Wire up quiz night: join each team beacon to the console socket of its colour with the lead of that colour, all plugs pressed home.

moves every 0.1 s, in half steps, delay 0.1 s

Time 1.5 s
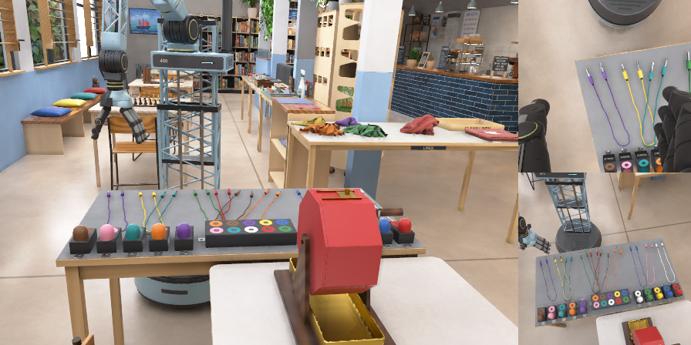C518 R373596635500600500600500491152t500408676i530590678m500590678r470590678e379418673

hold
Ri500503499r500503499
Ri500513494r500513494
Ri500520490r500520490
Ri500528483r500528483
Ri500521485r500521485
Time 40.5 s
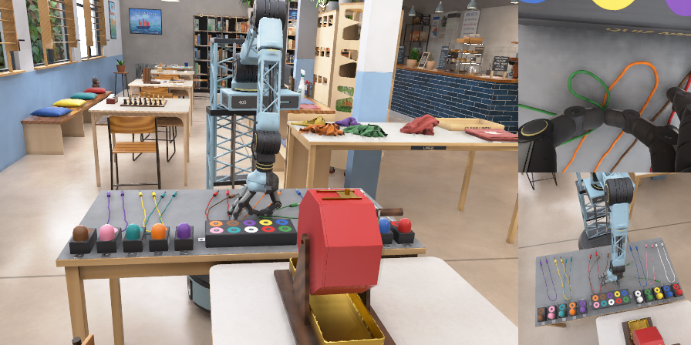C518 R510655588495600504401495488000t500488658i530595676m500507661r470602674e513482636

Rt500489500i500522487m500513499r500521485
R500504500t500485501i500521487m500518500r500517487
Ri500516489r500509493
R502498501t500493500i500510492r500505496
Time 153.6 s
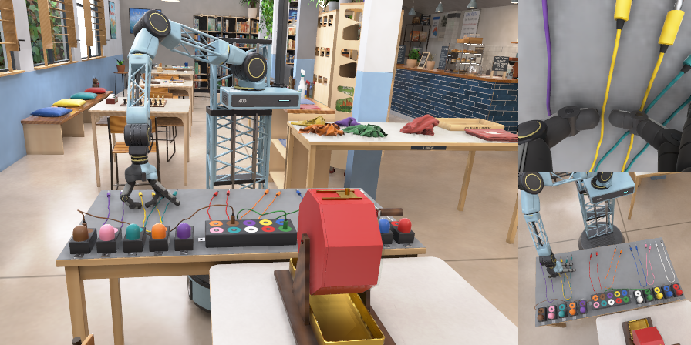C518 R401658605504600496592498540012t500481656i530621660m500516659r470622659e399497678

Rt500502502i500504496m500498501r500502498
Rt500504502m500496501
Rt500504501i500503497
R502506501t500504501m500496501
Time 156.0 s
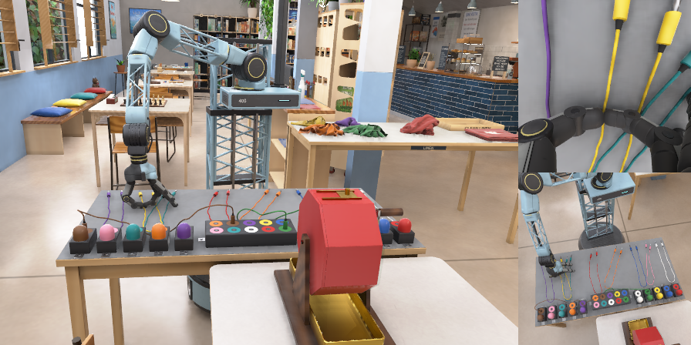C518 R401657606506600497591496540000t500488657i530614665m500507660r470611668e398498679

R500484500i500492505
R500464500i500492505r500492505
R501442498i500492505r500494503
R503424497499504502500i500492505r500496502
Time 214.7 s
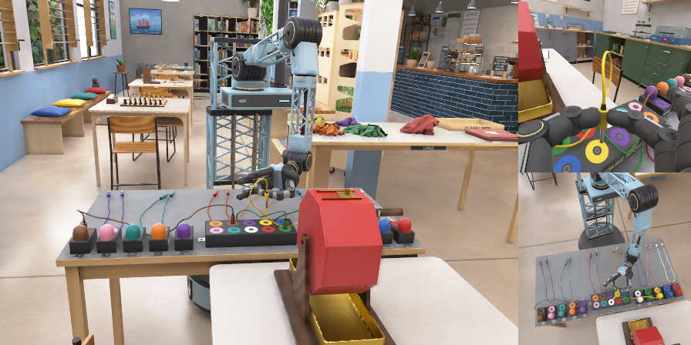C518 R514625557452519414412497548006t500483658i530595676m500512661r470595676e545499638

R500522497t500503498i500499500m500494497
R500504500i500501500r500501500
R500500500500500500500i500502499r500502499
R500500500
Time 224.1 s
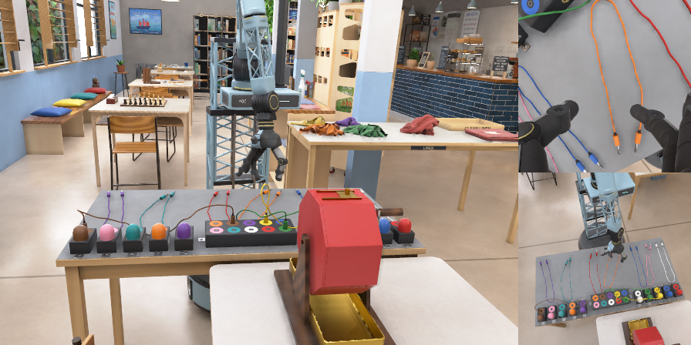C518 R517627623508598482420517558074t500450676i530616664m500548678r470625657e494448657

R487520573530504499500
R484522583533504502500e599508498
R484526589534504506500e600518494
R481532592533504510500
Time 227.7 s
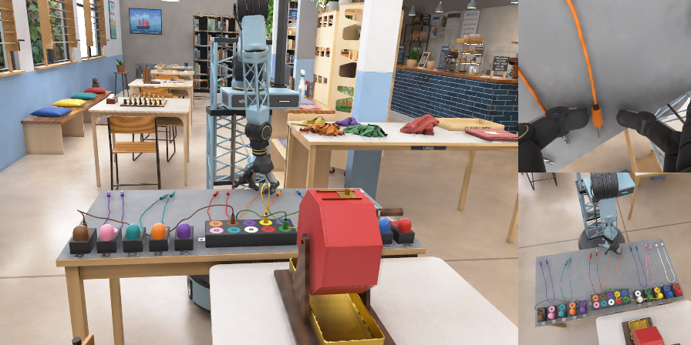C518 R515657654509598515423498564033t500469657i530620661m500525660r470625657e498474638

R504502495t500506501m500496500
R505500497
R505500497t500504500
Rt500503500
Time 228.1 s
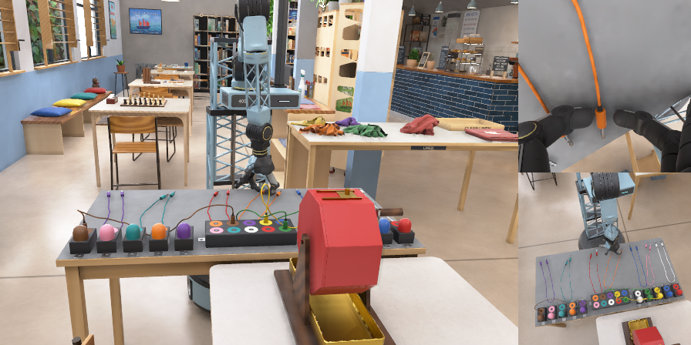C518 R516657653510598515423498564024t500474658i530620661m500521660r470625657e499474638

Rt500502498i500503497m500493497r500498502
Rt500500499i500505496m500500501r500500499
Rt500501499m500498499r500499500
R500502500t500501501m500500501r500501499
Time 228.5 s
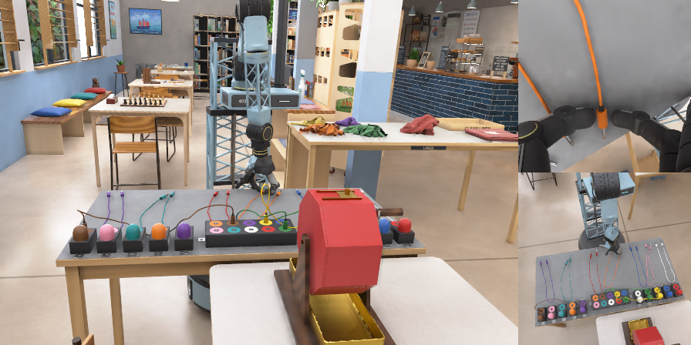C518 R516657653509598515423498564019t500476657i530621661m500519659r470623658e499474638

R500504497498494499500t500504501m500496501
R498504496500488500500t500505501m500496501
R498504496500486500500t500505500m500495500
R501504498500488500500t500504500m500495500
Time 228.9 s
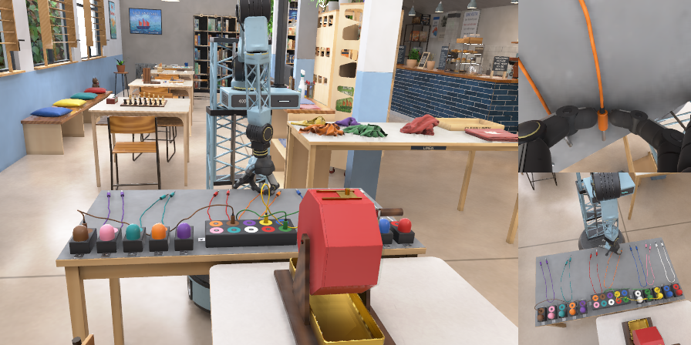C518 R516658652509598515419498559011t500481657i530623658m500515660r470625657e501474638

R500504500500492500500t500498500m500499500
Rt500499500i500500499m500497499r500498501
Rt500502499i500497502m500495497r500493506
Rt500503499i500493506m500494497r500493506
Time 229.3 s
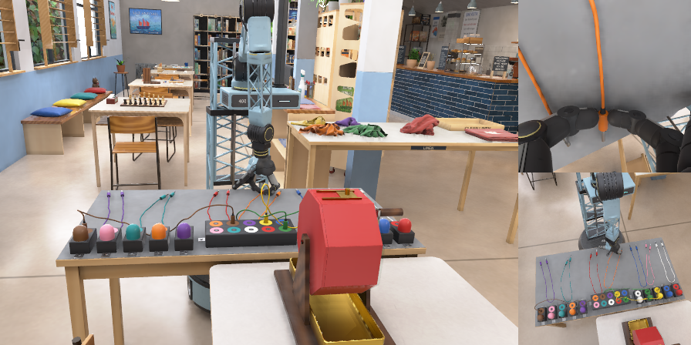C518 R516658652508599515417498556009t500481657i530622659m500513659r470622659e503474638

Ri500491508r500492506
Rt500505498i500490508m500494497r500492506
R502498501i500490508r500492506
R502492501r500492505
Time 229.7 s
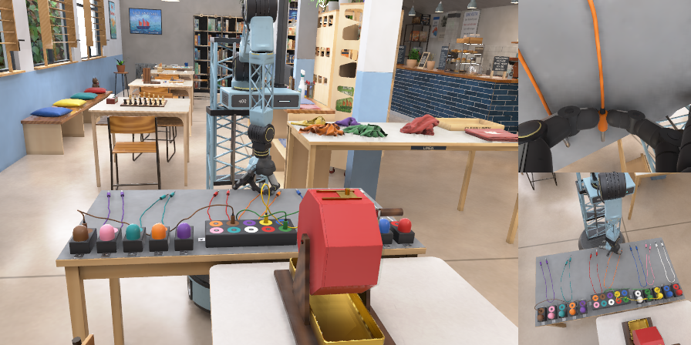C518 R516658652507599516417497556008t500481657i530619662m500512659r470612666e506474639

R500482500i500490508m500493498r500492505
R501474498i500492506r500492505
R500466500m500493497r500492505
R500466500t500505498i500497502r500492504
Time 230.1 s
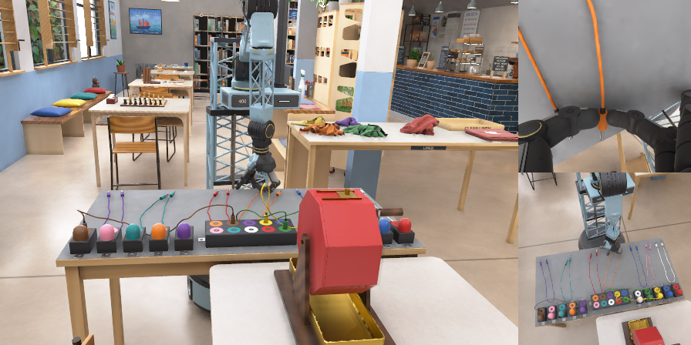C518 R516653652508599515417498556007t500482657i530609669m500512660r470603673e506469641

R500476500
Rm500493496r500496502
Rr500497501
hold
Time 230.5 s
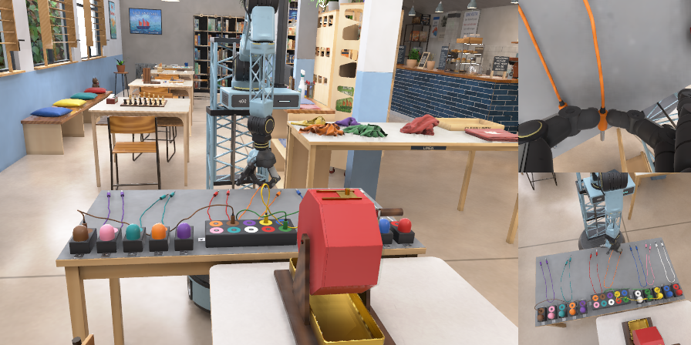C518 R516650652508599515417498556007t500482657i530607671m500512660r470597675e506466643

hold
R483482483493500502500t500507497m500490494
R462464465486498507500m500489494
R444450449479498509500
R439448442477498512500t500507497
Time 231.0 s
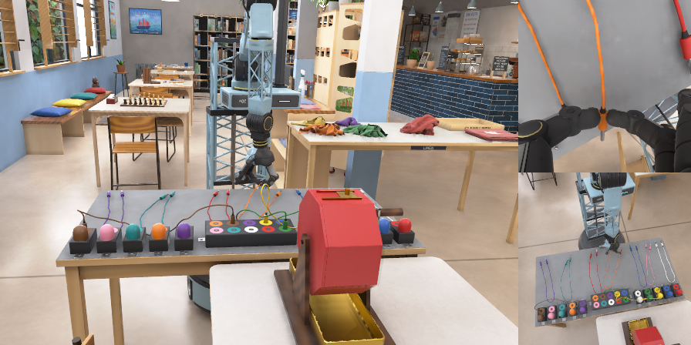C518 R512646649506599511417499556006t500482657i530607671m500512660r470595676e505462646

R431450436474498515500
R431452433470498519500
R430458432468498522500
R428462430468498522500
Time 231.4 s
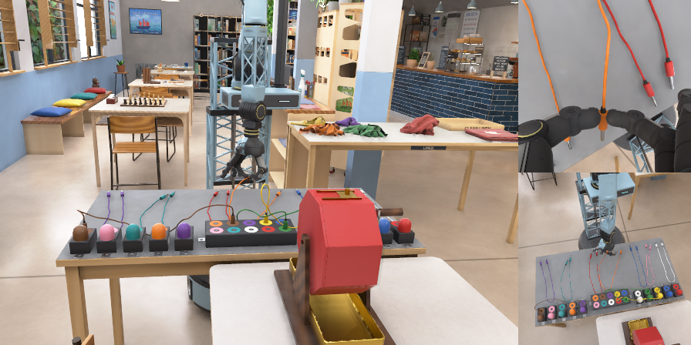C518 R497635634494599490416501555006t500483657i530607671m500512660r470595676e499451654

R430466432469498524500
R436468437470498522500e486492504
R450476451476498516500e486498501
R460482463481500510500e484502500
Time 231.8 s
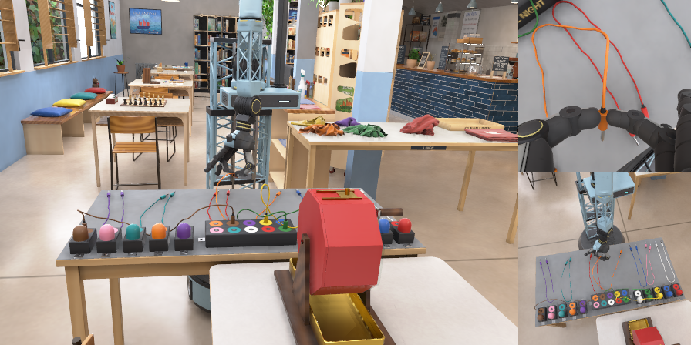C518 R482628621480594471415499553006t500483657i530607671m500512660r470595676e495448656

R459482459480500511500e480504499
R448474447475498513500e471504496
R437472441474496515500e463506494
R437472441473496513500e460508495
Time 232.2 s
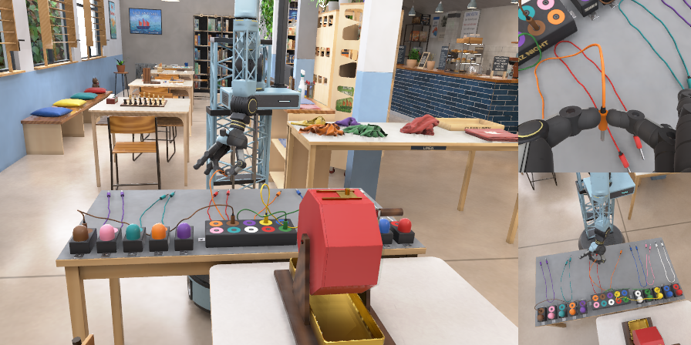C518 R474624613474588459415499553006t500483657i530607671m500512660r470595676e492449656

R451478453478498510500
R462482465481498507500
R456478459478496507500
R441474446474496509500
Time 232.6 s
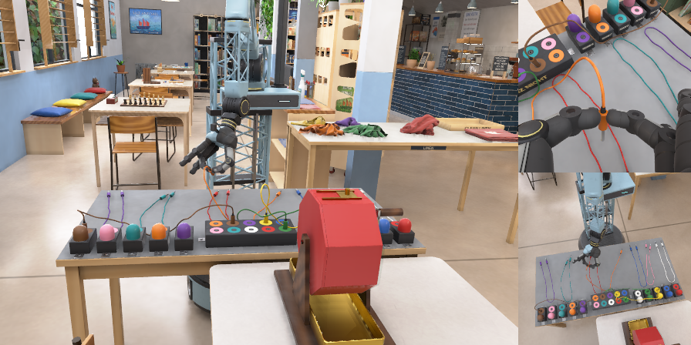C518 R463619603469578446414501551006t500483657i530607671m500512660r470595676e485450656

R434472438471494509500
R440474444474494509500
R453480457478494507500
R462482462482496506500
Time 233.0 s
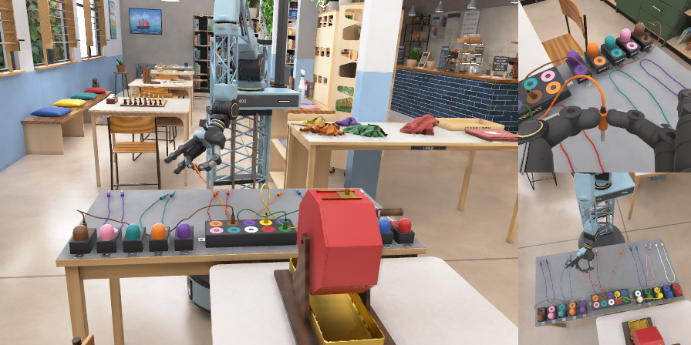C518 R451613592466565432412504547006t500483657i530607671m500512660r470595676e475454654

R461484450481494507500
R455482430477494509500
R452484409474496509500
R455488398475498510500
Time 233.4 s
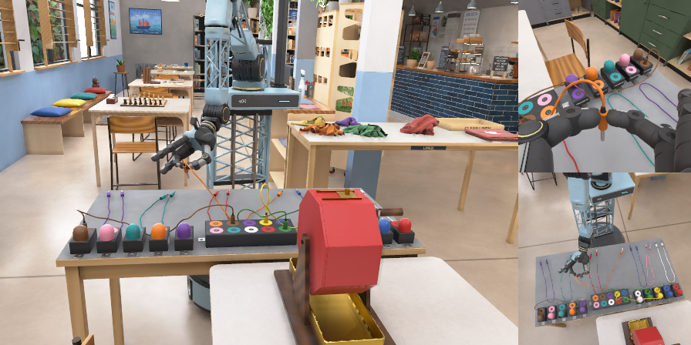C518 R441609578466552421410505543006t500483657i530607671m500512660r470595676e467460651

R463492392477498512500e494556461
R470498390477498512500e502562457
R477512395478498510500
R480532406478500510500
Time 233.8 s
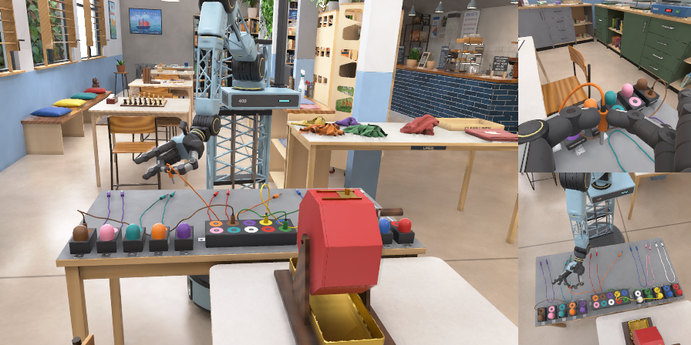C518 R433607557464536414409505541006t500483657i530607671m500512660r470595676e466473643

R485554429481500510500
R493574449485500508500
R499582470489500506500
R503582481490500505500
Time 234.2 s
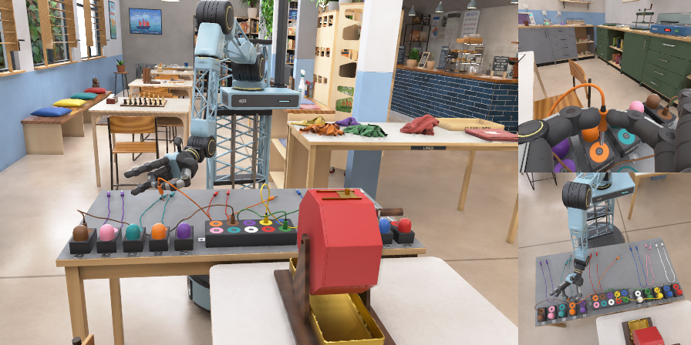C518 R430618543462524411408504540006t500483657i530607671m500512660r470595676e465493634

R503574490492500503500
R504560493493500505500
R503534497t500504498m500492496r500499500
Rt500503499m500495498
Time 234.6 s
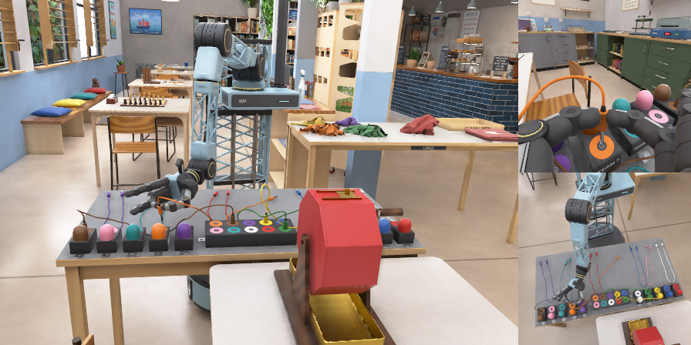C518 R430632540461518409408503540006t500483657i530607671m500512660r470595676e465508630

R501500498r500501500
Ri500501499r500503499
Rt500503498
hold
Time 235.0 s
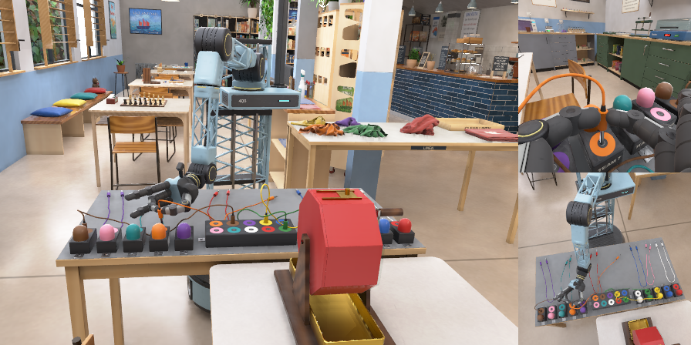C518 R430633540461517409408502540006t500483658i530607671m500512660r470596676e465508630

R499498502498500499500i500498501r500501499
R500500500495500503500i500496502
R502500501489500506500
R503502503485500508500i500496502m500494497r500501500e515540489
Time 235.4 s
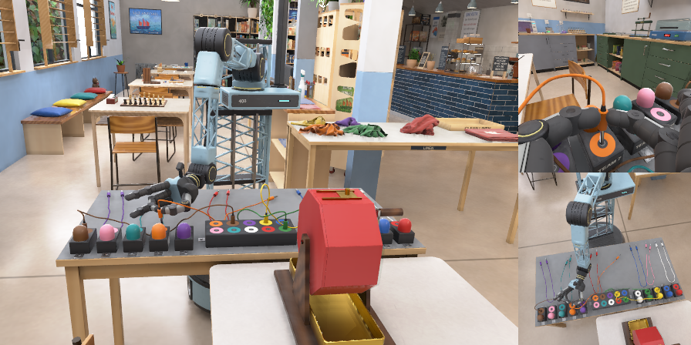C518 R430633540461515409408502540006t500483658i530605672m500512660r470597675e465511629

R502502501484500510500i500496502m500495497
R502502501487500510500i500496502m500494497
R500500500489502506500i500496502m500495497r500499501
Ri500496502
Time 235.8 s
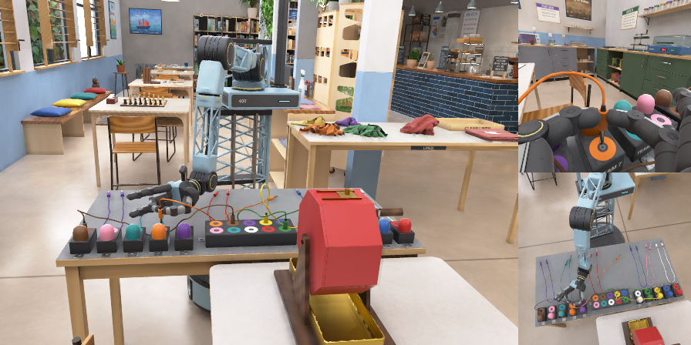C518 R431633540461504408408500539006t500483658i530601674m500512660r470598675e467518628

Ri500497501
R500500500
hold
hold
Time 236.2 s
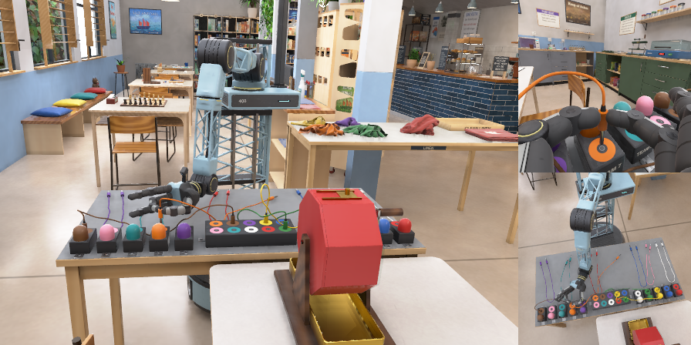C518 R430632541460502408408500540006t500483658i530597675m500512660r470597676e467518627

R498508499t500504498i500502499m500493497r500502499
R497518497499500502500t500508496i500504498m500488494r500504498
R498522499500500500500t500511494i500502499m500483490r500502499
R500518500504500498500t500511493i500499501m500482489r500499500
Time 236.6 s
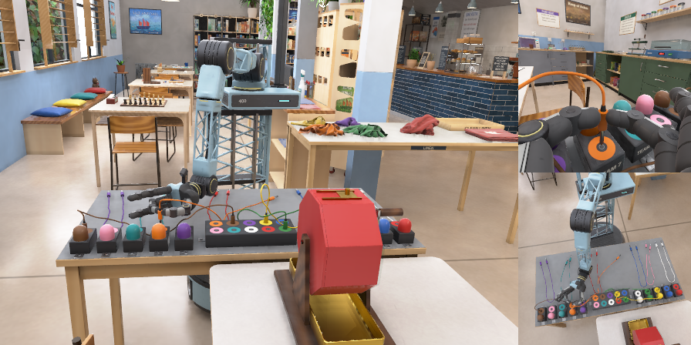C518 R430634540460501408408500540006t500483658i530598674m500512660r470598675e467520627

R500510500514500493500t500512493i500497502m500481489r500497501
R500506500523500491500i500496502r500497501
R500502500525500490500t500513492m500479487r500498501
R500504503521500491500t500515490m500476483
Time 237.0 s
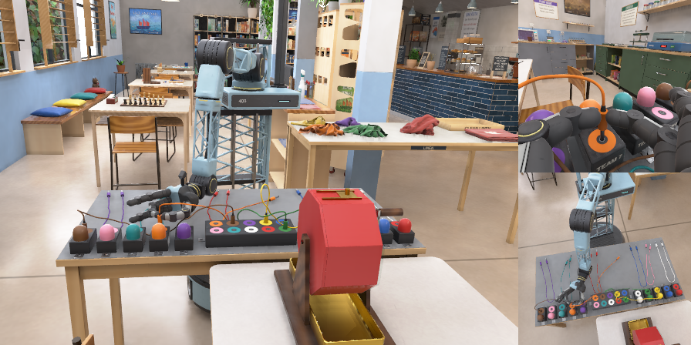C518 R430637540460510409408500540005t500483658i530597675m500511661r470597675e466518628

R500514503514500493500t500518489m500473480
R500522503t500520487m500469477
R500528503t500522485m500467473r500499500
R500530503t500525482i500499500m500463468
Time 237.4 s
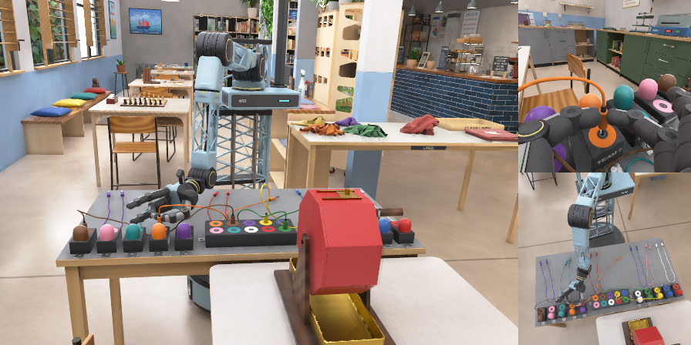C518 R430640540461520410408501540005t500483658i530595676m500512661r470595676e465514628

R500536503t500525483
R500540503
R500528503
hold
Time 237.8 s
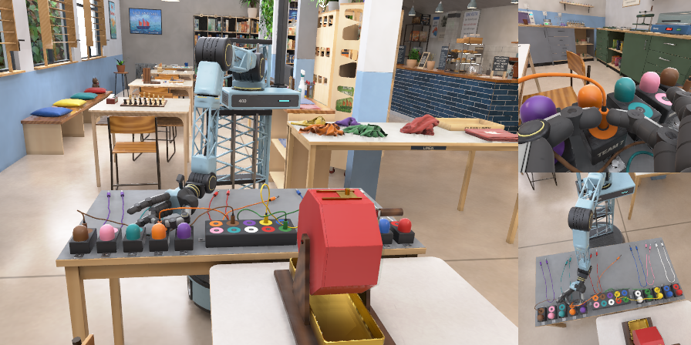C518 R430643540461520410408501540005t500484658i530594676m500512661r470594676e465518628

hold
hold
R500508503503500500500t500523484i500502499m500464471r500502500
R500502503t500512491i500512494m500478483r500511495
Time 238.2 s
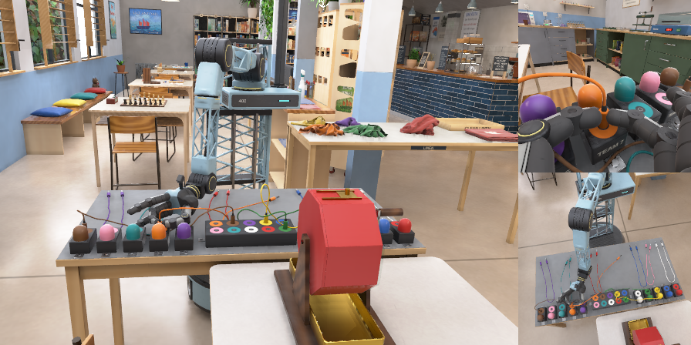C518 R430643540461520410408501540005t500484658i530595676m500512661r470595676e465518628

R500500503t500497498i500522487m500501495r500520489
Rt500489501i500521487m500513499r500526483
R500498500t500488502i500515489m500515500r500520486
R502492501t500490501i500510493
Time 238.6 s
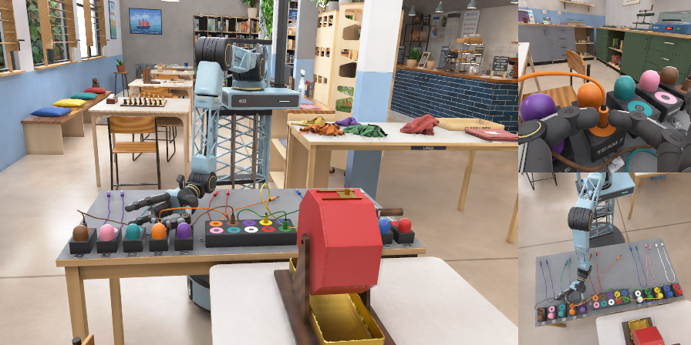C518 R430643540461521410408500540021t500476658i530617663m500521659r470621660e465517628

R507474514t500496500i500506495m500504501
R512452532501500498500t500499499i500504497
R519432551508500494500i500501499
R526424565515500489500i500505496e506378529
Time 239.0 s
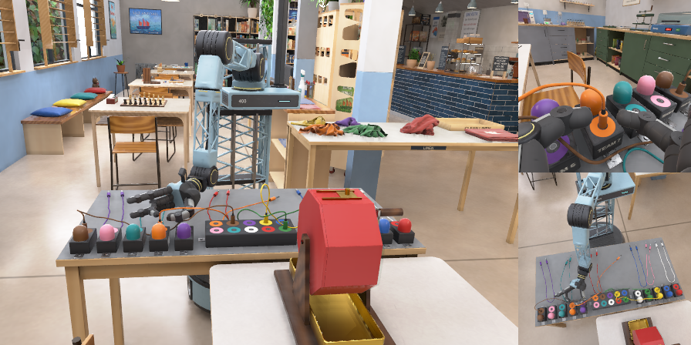C518 R432637544461522411408501540030t500472658i530621660m500525660r470624657e466511629

R535426575521500484500i500504496e510364540
R546436579525500480500i500502498e508366549
R554456578528498477500e507380551
R559476572528498477500e505402546
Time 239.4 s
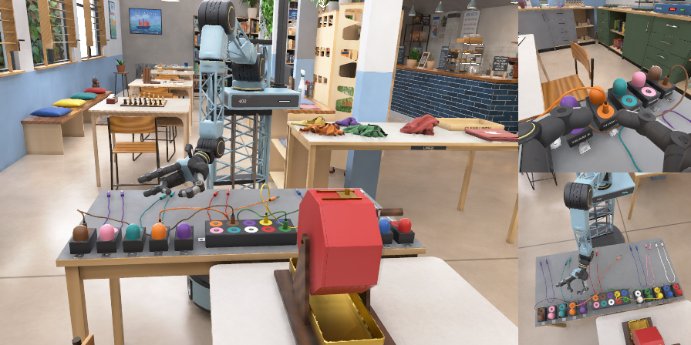C518 R442623561466542416409507540030t500472658i530625656m500525660r470625657e467480639

R552494556524498481500e503434534
R541502538519498484500e500456524
R539510534520498483500
R549512542524498481500
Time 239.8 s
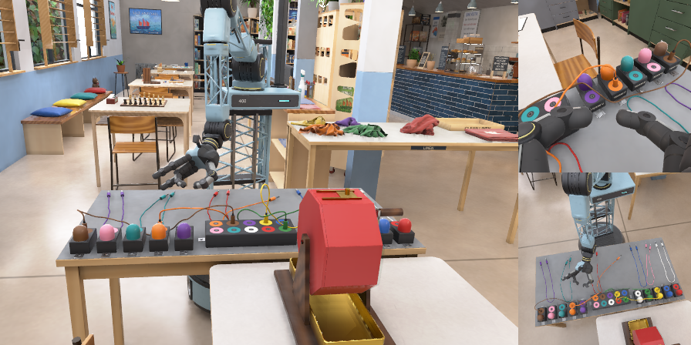C518 R451623571473557423410513541030t500472658i530625657m500525660r470625657e468470644

R562514551527498478500
R570516557531498476500
R568516556531500476500
R562514551528500479500
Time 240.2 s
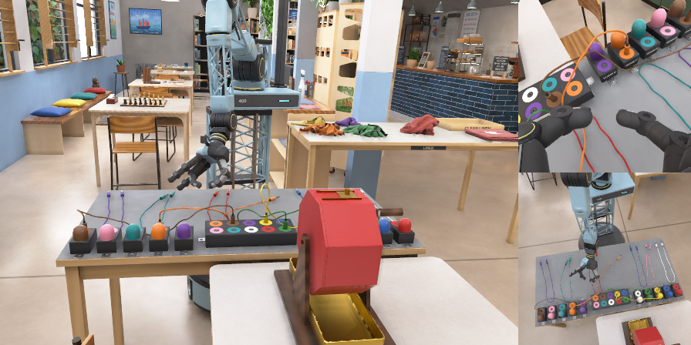C518 R465627582484574435412519544030t500472658i530625657m500525660r470625657e468462649

R550512540524500484500
R539510531519502487500
R545512536523502485500
R559514548528504482500
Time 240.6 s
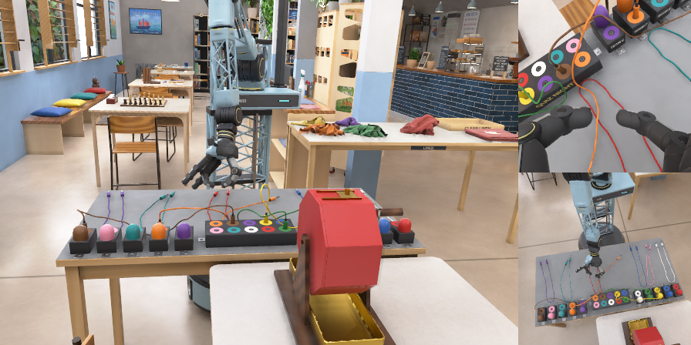C518 R475629590492584447415521548030t500472658i530625657m500525660r470625657e470459652

R570516557534506482500
R571518558534506482500
R562516548530504486500
R547514538525504490500
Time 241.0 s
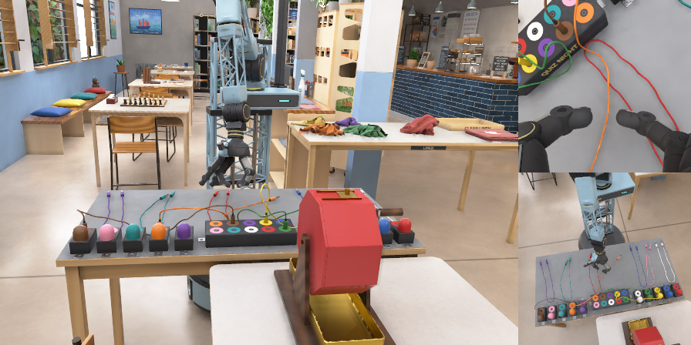C518 R487632600500593464419521555030t500472658i530625657m500525660r470625657e475456652

R544512535523504491500
R548512539523504491500
R559516548529506491500
R574520558535508490500
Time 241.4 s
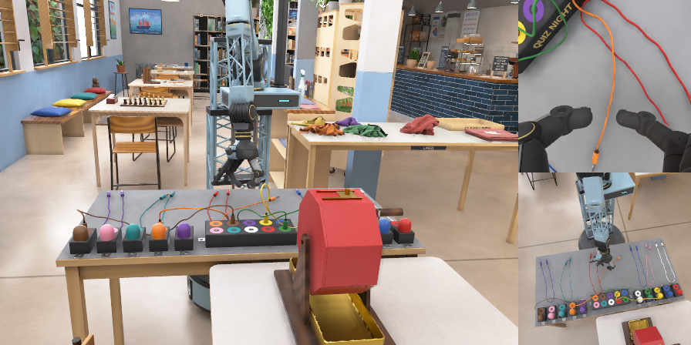C518 R497635608506598480422517560030t500472658i530625657m500525660r470625657e484456651

R583524566540508490500e588518483
R585524567540508490500
R579530568538508493500
R575534567535506493500
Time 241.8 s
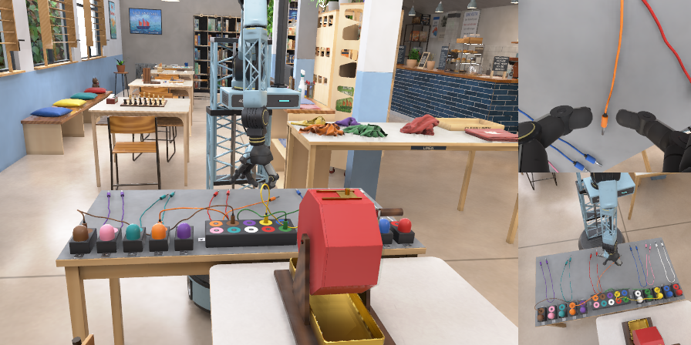C518 R514640622513599505427506568030t500472658i530625657m500525660r470625657e499459648

R551542557525504495500
R522546542514502496500
R503534524
hold
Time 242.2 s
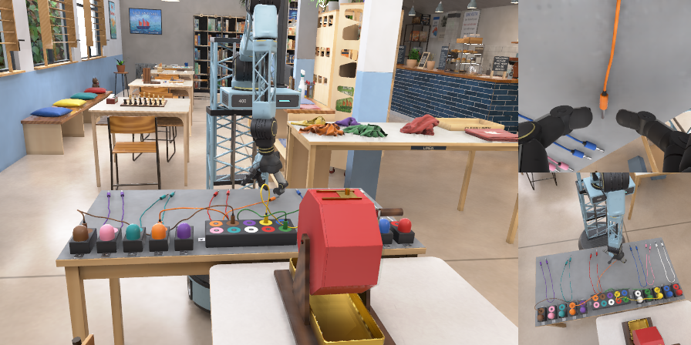C518 R523648632516597520429498570030t500472658i530625657m500525660r470625657e508467643

R500500500500500500500
hold
hold
hold
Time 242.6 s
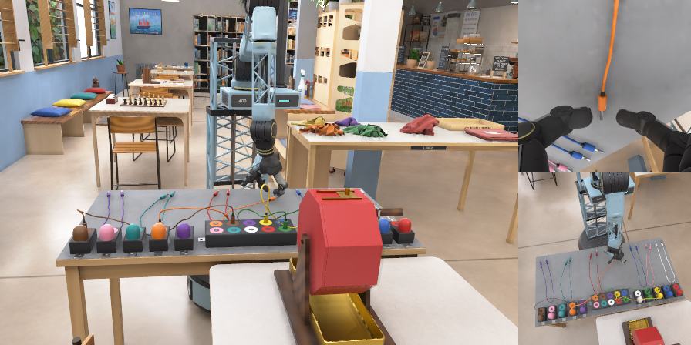C518 R523649633516597520429498570030t500472658i530625657m500525660r470625657e507469642

R500524500t500501500m500498500
R500546500500502500500t500505500m500495500
R500552500m500495500
R500536500500504500500t500504500m500495500
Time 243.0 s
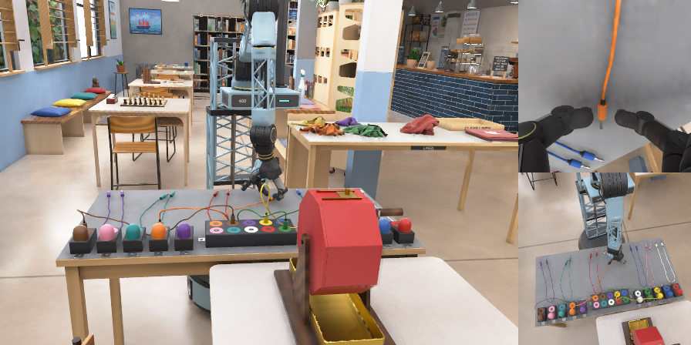C518 R523655632516597520430497571024t500475658i530625657m500522660r470625657e507473639

R502518501t500503500m500495500
R500506500t500502501m500495500
Rt500502501m500495500
Rt500503501m500495500
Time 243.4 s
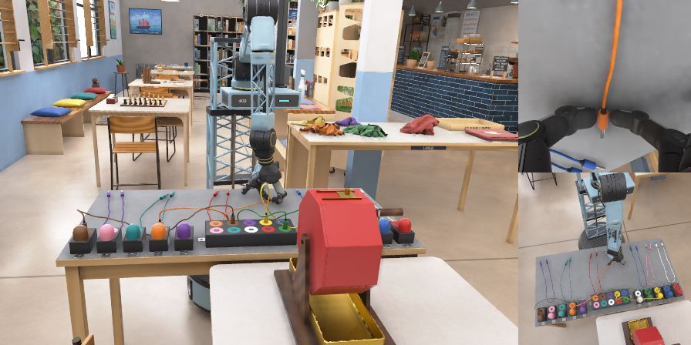C518 R523658632517597519430498572015t500478657i530625656m500516660r470625657e506477637

Rt500503501m500495500
Rt500503501m500495500
Rt500499501m500499500
Rt500501500i500497503m500497498r500497502
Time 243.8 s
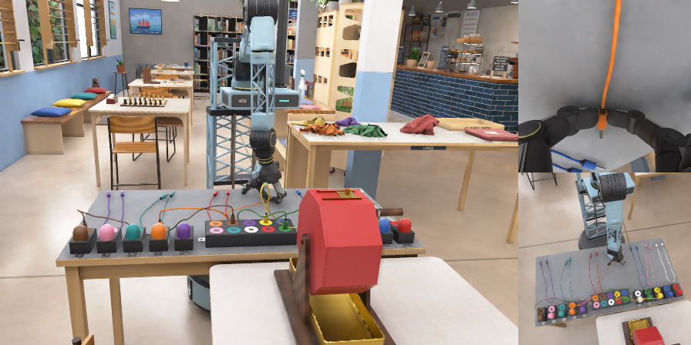C518 R523658632517597519430498572009t500480657i530625656m500512660r470625657e506477637

Rt500502499i500493506m500495497r500493506
Rt500503499m500494497r500493506
R499498502t500504499i500492507m500493497r500492506
R500492500r500492506
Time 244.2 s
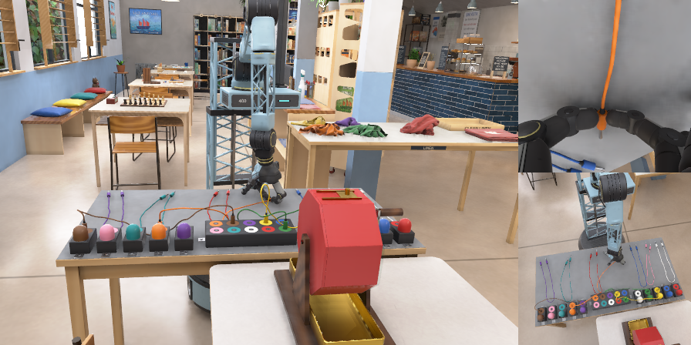C518 R523658632516597520431497572008t500480656i530624658m500511659r470618662e506477637

R503482500t500504499i500493506m500493497r500492506
R501472498t500505499i500491507r500492505
R500464500t500504499i500490507r500492505
R499466502t500502499m500496498r500492505
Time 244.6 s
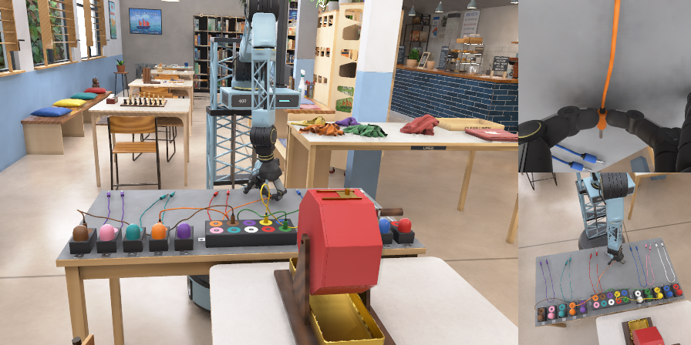C518 R523653632517597519431497572007t500481657i530613667m500511660r470607670e507472640

R499478502t500502499r500494503
R500492500i500497501m500496498r500499501
Ri500498501r500502498
Ri500498501r500504498
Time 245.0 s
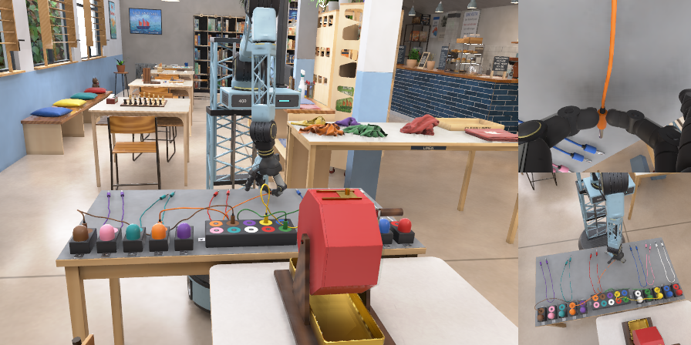C518 R523650633517597520431497572008t500481657i530607670m500512660r470603673e507470641

hold
R492486491497500503500i500498501m500495497r500501499
R478464476489498509500t500503499i500496502r500497501
R463444460480498511500i500494503r500496502
R454434450474498509500i500494503m500494497r500495503
